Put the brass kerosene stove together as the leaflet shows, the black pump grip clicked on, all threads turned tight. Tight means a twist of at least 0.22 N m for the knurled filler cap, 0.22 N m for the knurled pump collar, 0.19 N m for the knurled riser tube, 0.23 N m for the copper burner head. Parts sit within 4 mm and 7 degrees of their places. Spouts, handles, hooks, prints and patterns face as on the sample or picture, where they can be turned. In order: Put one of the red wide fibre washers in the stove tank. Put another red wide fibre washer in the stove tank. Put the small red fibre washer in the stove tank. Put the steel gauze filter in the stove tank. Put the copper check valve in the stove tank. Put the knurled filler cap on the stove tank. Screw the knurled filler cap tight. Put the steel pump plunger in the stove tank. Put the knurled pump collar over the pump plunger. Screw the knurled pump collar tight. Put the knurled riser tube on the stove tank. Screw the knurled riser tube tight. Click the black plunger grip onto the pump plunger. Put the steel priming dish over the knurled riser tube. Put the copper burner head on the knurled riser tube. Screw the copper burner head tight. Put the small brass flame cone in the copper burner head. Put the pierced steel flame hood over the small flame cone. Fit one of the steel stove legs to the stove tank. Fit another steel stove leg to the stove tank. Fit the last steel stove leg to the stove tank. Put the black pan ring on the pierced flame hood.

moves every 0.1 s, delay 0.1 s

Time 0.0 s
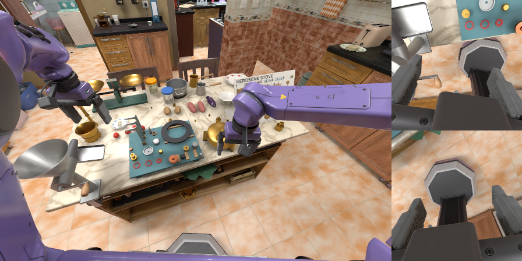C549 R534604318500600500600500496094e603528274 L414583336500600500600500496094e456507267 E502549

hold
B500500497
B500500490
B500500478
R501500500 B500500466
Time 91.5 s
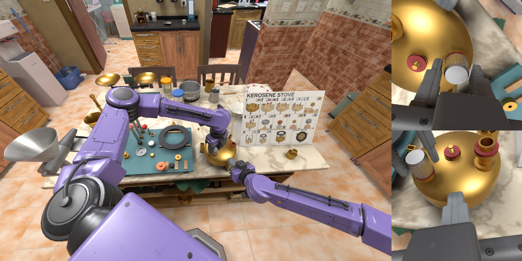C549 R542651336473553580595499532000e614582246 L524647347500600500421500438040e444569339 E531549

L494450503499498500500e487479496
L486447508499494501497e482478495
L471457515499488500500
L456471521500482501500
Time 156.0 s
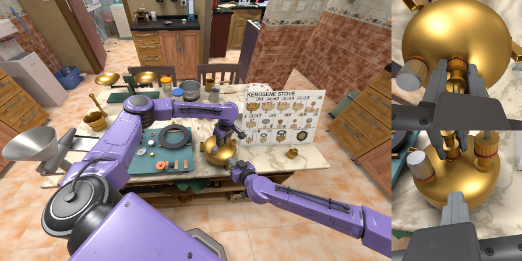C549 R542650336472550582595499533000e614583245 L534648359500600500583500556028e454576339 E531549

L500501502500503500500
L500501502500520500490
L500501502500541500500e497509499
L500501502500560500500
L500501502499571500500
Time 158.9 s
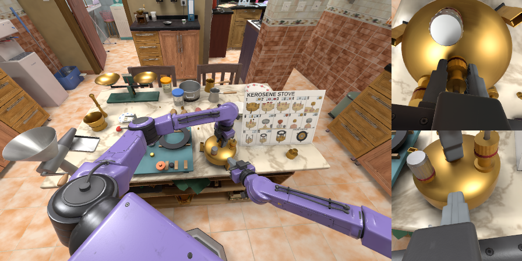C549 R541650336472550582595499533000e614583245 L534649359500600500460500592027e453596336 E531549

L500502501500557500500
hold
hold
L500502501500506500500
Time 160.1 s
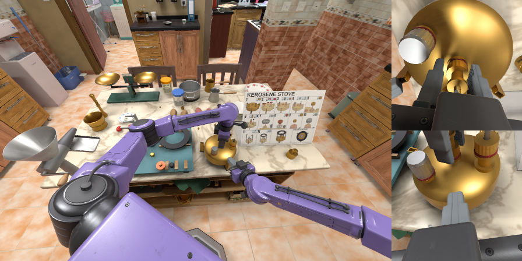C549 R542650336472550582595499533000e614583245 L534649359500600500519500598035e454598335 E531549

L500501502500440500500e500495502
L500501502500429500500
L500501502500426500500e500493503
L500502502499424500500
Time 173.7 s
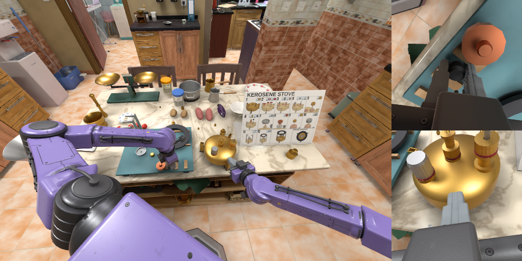C549 R542650336472550582595499533000e614583245 L470661335500600501444500583023e394578313 E531549

L512474505
L525469508
L540468512e524519523
L553470516
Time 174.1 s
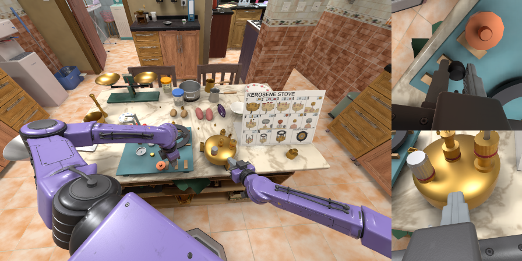C549 R542650337472550582595499533000e614583245 L474654336500600501444499583023e395577314 E531549

L562473518
L567475520
L570475521
L571475521
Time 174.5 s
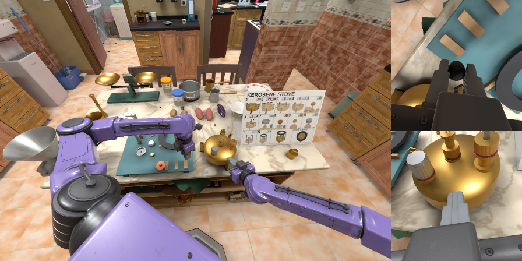C549 R542650336472550582595499533000e614583245 L492646340500600500444500583023e407585324 E531549

L571475521e570509531
L570476521500500500500e570505526
L570476521e571501521
L570476521e571496516
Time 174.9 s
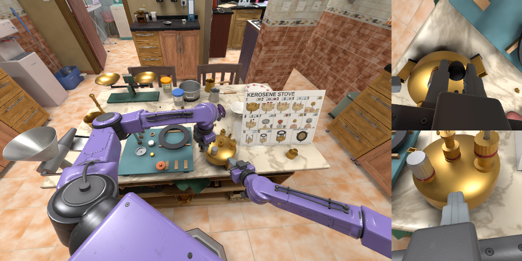C549 R542650336472550582595499532000e614583245 L512638346499600500444500583023e427589334 E531549

L571477521e572493511
L570478521e571490506
L566482520e568490501
L559487518e561490497
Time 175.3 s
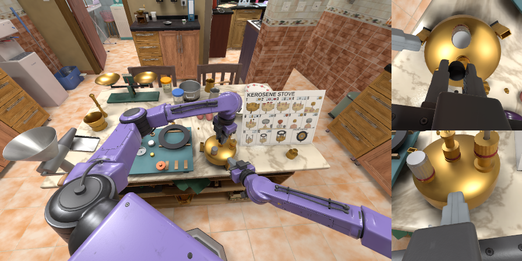C549 R541650336472550582595499532000e614583245 L533631352499600500444500583023e449587338 E531549

L546496515e548496494
L533504511
L519507508
hold
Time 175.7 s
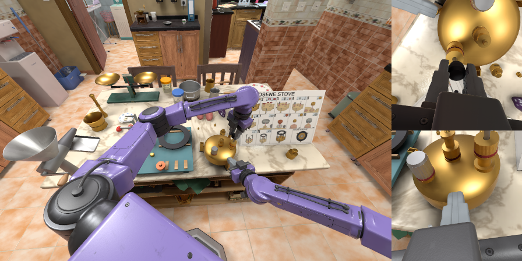C549 R541650336472550582595499532000e614584245 L547628355499600500444500583023e466585337 E531549

hold
hold
hold
L500503502
L500504502
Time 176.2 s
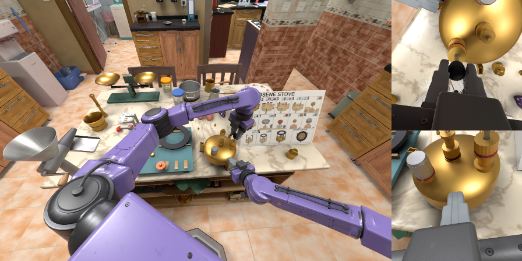C549 R542650336472550582595499532000e614584245 L549629356500600500444500583023e468586336 E531549

L500506502
L500508502
L500509503
L500509503
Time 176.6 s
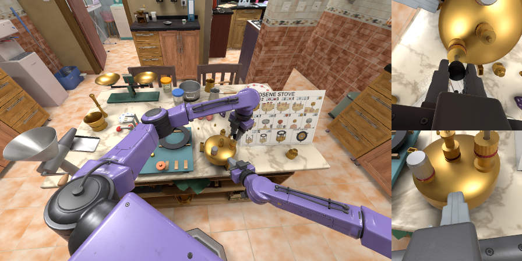C549 R542650336472550582595499533000e614584245 L548631356500600500444500583023e468586336 E531549

L500509502
L501508502
L501508502
L501508502
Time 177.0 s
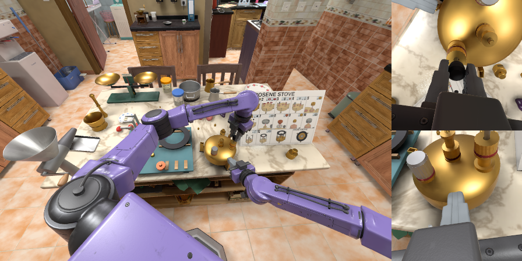C549 R542650336472550582595499533000e614584245 L548633356500600500444500583023e468587336 E531549

L501508502
L500507502
hold
hold
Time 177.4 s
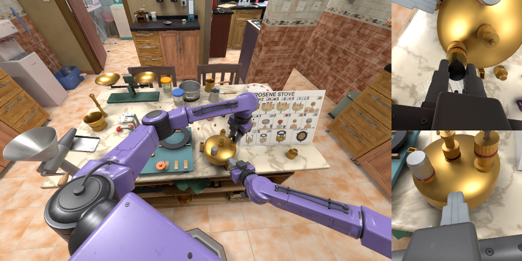C549 R542650336472550582595499533000e614584245 L549635356500600501444500583023e468588336 E531549

R500501502500500500500 L500501502
hold
hold
hold
hold
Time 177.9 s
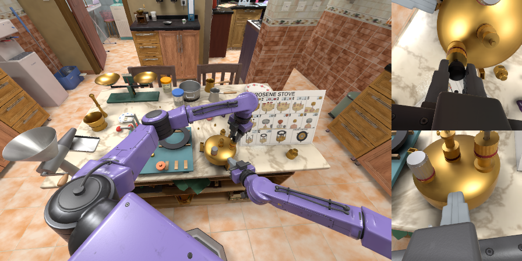C549 R541650336472549582595499533000e614584244 L548635356500600500444500583023e468588335 E531549

hold
R500503501 L500504501
R500504501 L500507501
L500510501
L500512501
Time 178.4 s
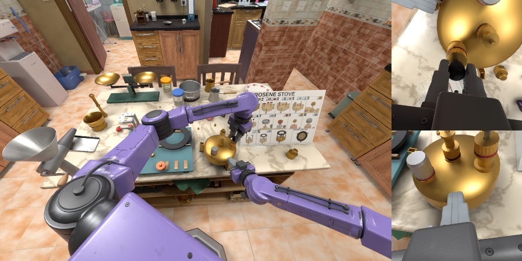C549 R541650336472549582595499533000e614584245 L549635356500600500444500583023e468588335 E531549

hold
hold
L500512501
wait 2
L500515501
L500518501
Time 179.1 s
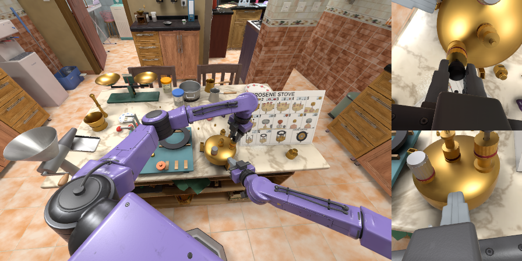C549 R542651337472549583595498532000e614584245 L549635357500600501444499583023e468588336 E531549

L500521501
L500522501
L499522501
L499522501
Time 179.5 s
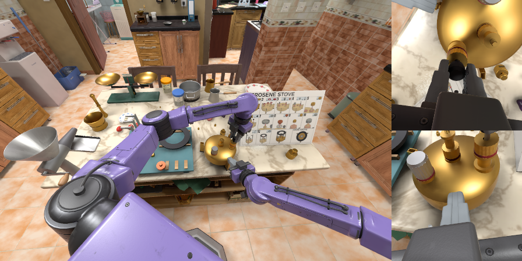C549 R542651337473549583595498532000e614584246 L549635357501600501444499583023e468588336 E531549

hold
hold
hold
hold
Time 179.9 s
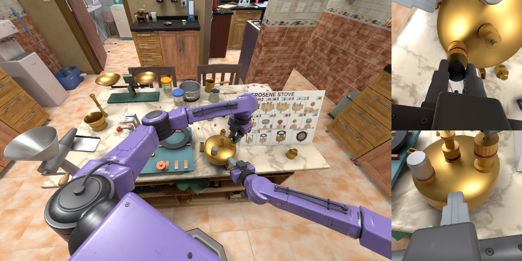C549 R542651337473549583595498532000e614584246 L549636357501600502444499583023e468588336 E531549

L499515501
L499509501
L499503501
L499499501e500500500
L499498501
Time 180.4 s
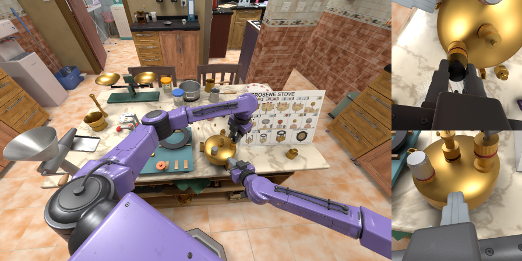C549 R542650337472549583595498532000e614584245 L549636356501600501444499583023e468588336 E531549

hold
hold
hold
hold
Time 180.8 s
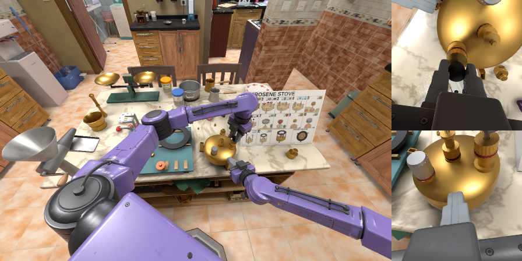C549 R541650336472549583595499533000e614584244 L548635356500600500444500583023e467588335 E531549

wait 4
L499500500
hold
hold
hold
L499504500
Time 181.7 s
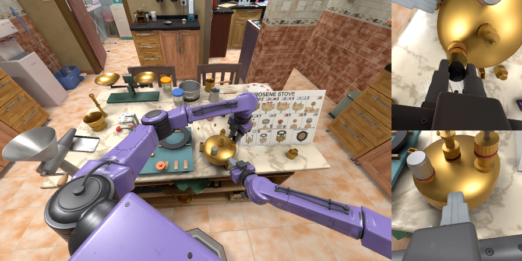C549 R541650336472549583595499533000e614584244 L548635356500600501444500583023e467588335 E531549

L499506500499500500510
L499507500499500501508
hold
hold
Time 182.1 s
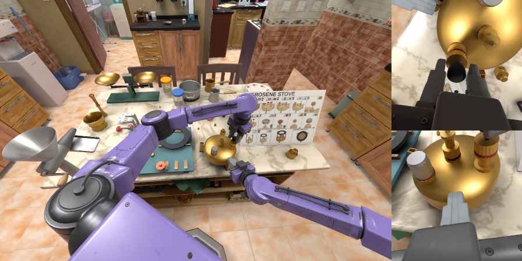C549 R541650336472549583595499533000e614584244 L548636356500600500444500583031e467588336 E531549

L501500501500500500500
L501492501
L500482501
L498469501
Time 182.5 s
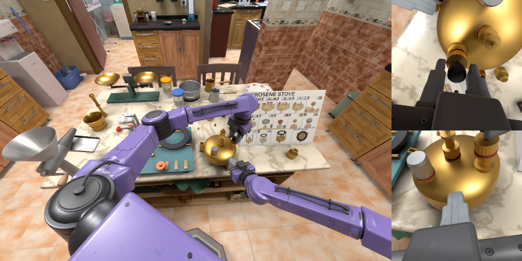C549 R541650336472549583595499533000e614584244 L548635356500600500444500583031e467588335 E531549

L493461501500499500503e495481505
L476467501500496500500e476485507
L455480501500492500505e456492508
L437496501500489500500e438498507
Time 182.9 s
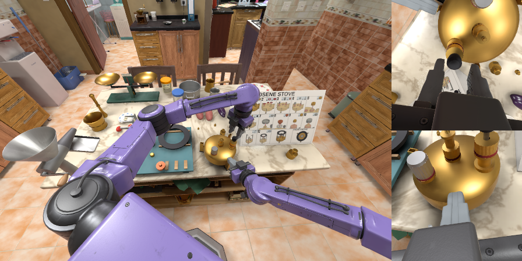C549 R541650336472549583594499533000e614584244 L545625356500600500443500582038e465583337 E531549

L426506500499488500503e425502502
L422512500499487500500e422504496
L421515499499487501500e422503490
L421515499499487501500e423501484
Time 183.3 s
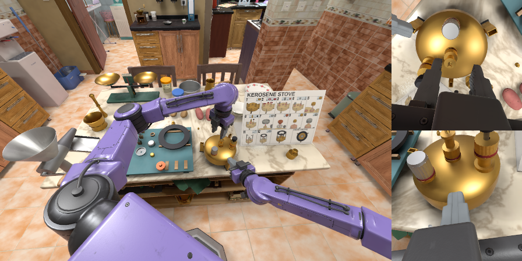C549 R542650336472549583594499533000e614584244 L525626356501600501433500574041e446583338 E531549

L420516499499487501505e426497479
L420515499499487501500e427495473
L420515500499487501503e429491468
L420516500499487501500e433489463
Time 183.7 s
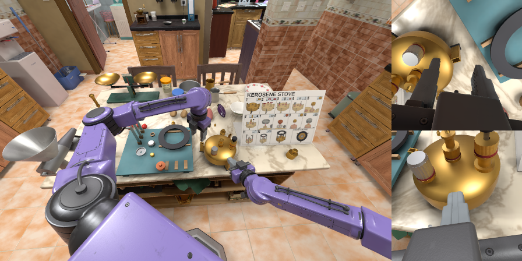C549 R541650336472549583594499533000e614584244 L501630356501600500424500565049e423583333 E531549

L420516500499487501503
L420515500500487500500
L420515500500487501503
L421515500500487500500
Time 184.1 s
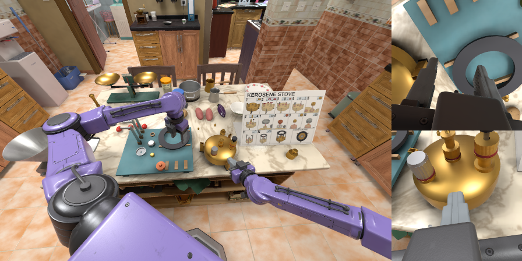C549 R541650336472549583594499533000e614584244 L478635356501600500416500554055e404579322 E531549

L421514500499487501503
L421514500499487500500
L421514500500487500503
L421514500500487500500
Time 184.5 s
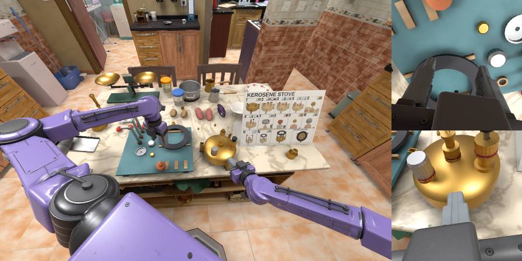C549 R541651336472549583594499533000e614584244 L454639355501600500409501542061e390571307 E531549

L424516500500488501500
L435524500500489501500e489483470
L450532500500492501500e494488482
L469535500
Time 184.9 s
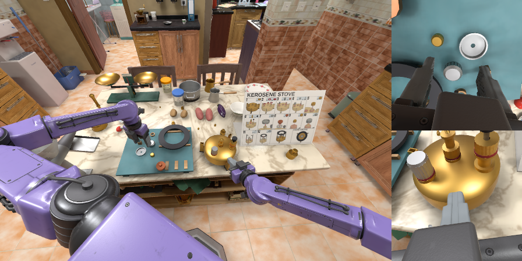C549 R542651336472549583594499533000e614584244 L432644355500600500405500530061e383564294 E531549

L484532500
L494522501500499500500
hold
hold
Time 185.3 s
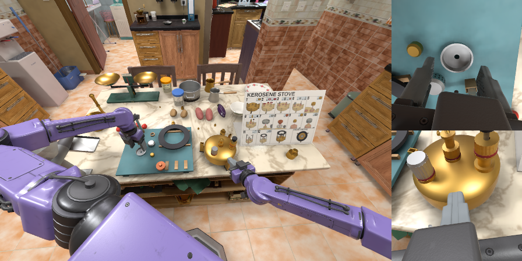C549 R541650336472549583594499533000e614584244 L426653355500600500404500528061e383562293 E531549

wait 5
L501500500
hold
hold
hold
L500510501
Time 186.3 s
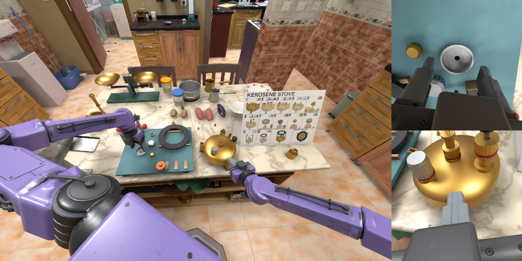C549 R541650336472549583595499533000e614584244 L427654355500600500404500527061e383563293 E531549

L500520501
L500527501
L500526501
L501520501
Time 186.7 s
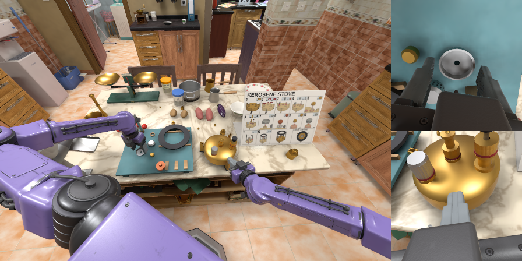C549 R541650336472549583595499533000e614584244 L427659355500600500404500527061e384564294 E531549

hold
L501506501
hold
hold
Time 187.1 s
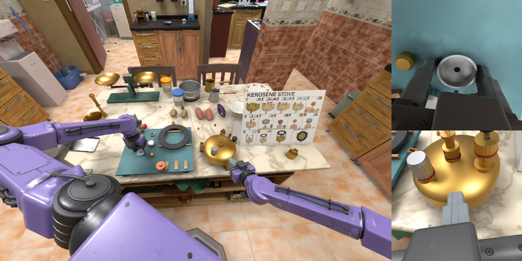C549 R541650336472549583595499533000e614584244 L427663355500600500404500527061e384565296 E531549

L500501501500500500488
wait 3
L500501501500500500495
hold
hold
L500492501
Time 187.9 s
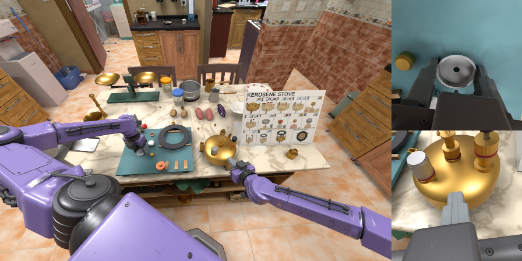C549 R541650336472549583595499533000e614584244 L427663355500600500404500527052e384565296 E531549

L501482501
L507468501500499500500
L516460501499497500500
L533459502499494500500
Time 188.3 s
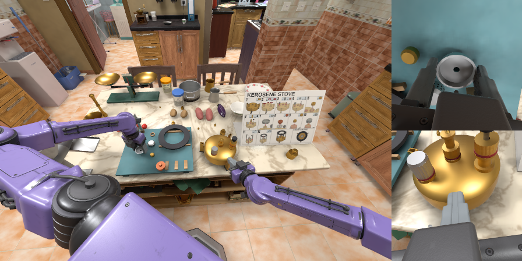C549 R542650336472549583595499533000e614584244 L427657355500600500404500527052e384564295 E531549

L548463502499491500500
L562471503500489500500
L571478503500487501500
L576483504500486500500
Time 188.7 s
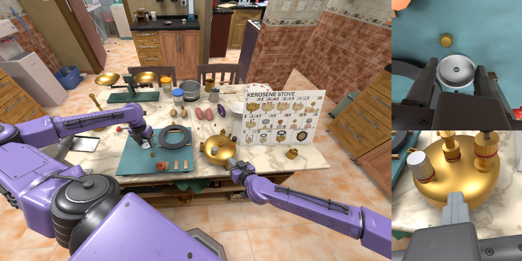C549 R541650336472549583595499533000e614584244 L441646356500600500402500518052e385565297 E531549

L579485504500486500500
L579486504500485500500
L580486503500485500500
L579486503500485500500e547528547
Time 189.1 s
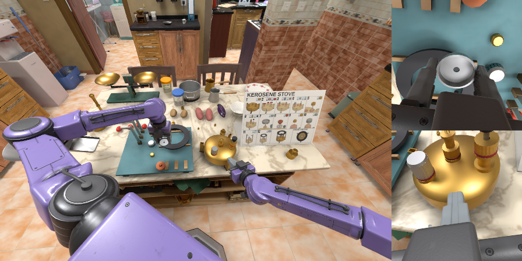C549 R541650336472549583595499533000e614584244 L464641357500600500400500504052e392573311 E531549

L579486503500485500500
L579486503500485499500
L579487504500485499500
L580486504500485499500e566512535
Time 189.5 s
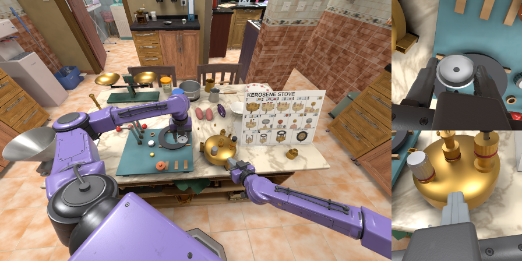C549 R541650336472549583595499533000e614584244 L487637357500600500401500488052e407581325 E531549

L580487504500485500500e570508531
L580486503500485500500e572504526
L578487503500486500500e574499521
L574490503501486500500e570497515
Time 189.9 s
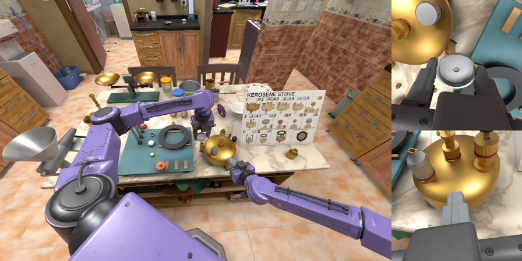C549 R541650336472549583595499533000e614584244 L511633358500600499404500473052e428584335 E531549

L567495503501488500500e564497509
L552502502501490499500e550501504
L537508502500493499500
L521509502
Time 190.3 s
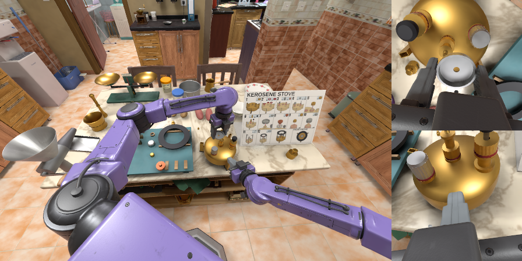C549 R541650336472549583595499533000e614584244 L530631358499600500408499462052e448583339 E531549

hold
hold
hold
L500501501
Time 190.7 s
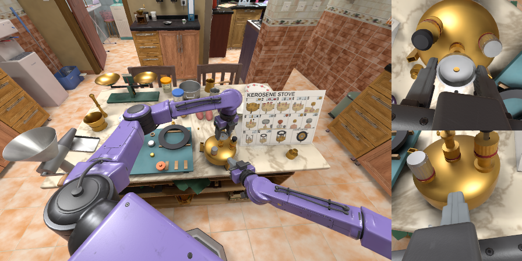C549 R541651336472549583595499533000e614584244 L534633359500600500409500459052e453584338 E531549

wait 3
L500502501
L500504501
L500507502
L500508502
L500509501
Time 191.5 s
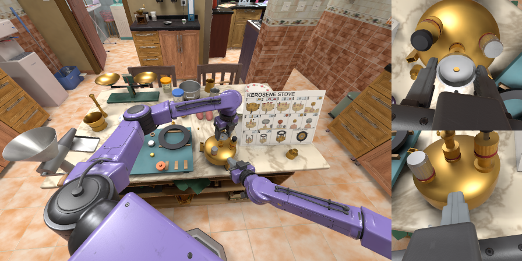C549 R541651336472549583595499533000e614584244 L534635359500600500409500459052e453585338 E531549

L500509501
L500509500
L500509501
L500509501
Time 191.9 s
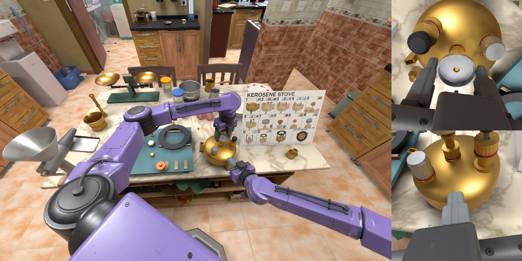C549 R541651336472549583595499533000e614584244 L534637359500600500409500460052e453586338 E531549

L500509501
L500507501
hold
hold
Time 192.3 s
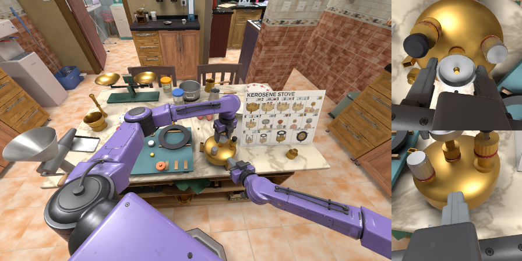C549 R541651336472549583595499533000e614584244 L534639359500600500409500459052e453587338 E531549

hold
L500501501
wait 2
L500501500500500500510
L500501500500500500508
hold
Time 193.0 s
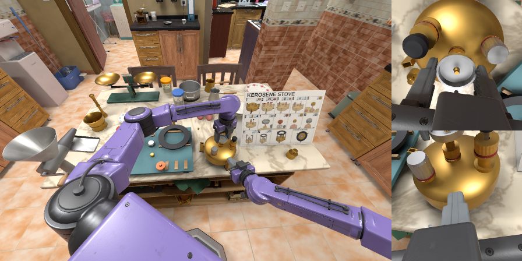C549 R541651336472549583595499533000e614584244 L534640359500600500409500459055e453587338 E531549

hold
L500496501
L501487501
L493481499500496500500e493492502
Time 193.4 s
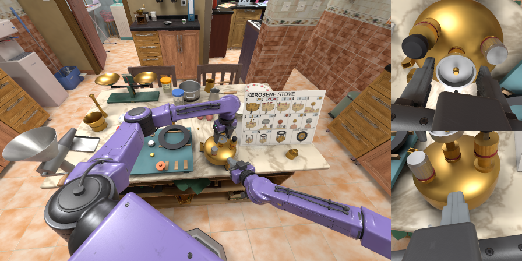C549 R541651336472549583595499533000e614584244 L534639359500600500409500459060e452587338 E531549

L481479494500488500500e479489502
L464486488500479500500e462491500
L450494484500471500500e448491497
L441502480500465501497e438493492
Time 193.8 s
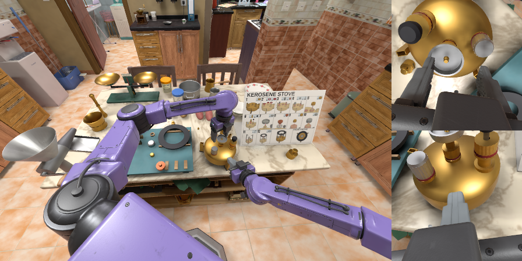C549 R541650336472549583595499533000e614584244 L528634357501600500414501449060e448584338 E531549

L436507478499462501500
L434510476499460501500
L433512476499460500500
L432513475499460500500
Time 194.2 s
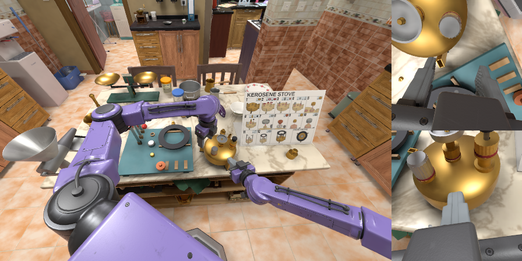C549 R541650336472549583594499533000e614584244 L510635350500600501439501421057e429582336 E531549

L432513476499460500500
L432513475498459501497
L432513476499459501500
L432513476499459501500
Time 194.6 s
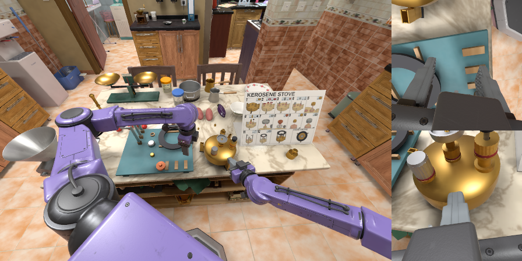C549 R541650336472549583594499533000e614584244 L490639343500600501476501403057e410578327 E531549

L432513476499460500500
L435514477499462500500
L440516478499464500500
L451518482499470501500
